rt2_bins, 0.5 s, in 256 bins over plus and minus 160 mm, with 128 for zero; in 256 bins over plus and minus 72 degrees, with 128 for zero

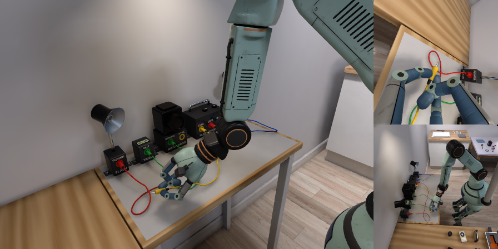R 403 284 63, 42 63 -65, 90 -23 37, 13, tips 0 -16 139, -18 -10 95, -5 5 143. Base. Camera -32 488 494, 73 -51 -46, -60 -80 -6

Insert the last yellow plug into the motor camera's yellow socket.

0 150 55 145 135 130 77 255 128 128 128 128 128 128 128 128 128 128 128 128
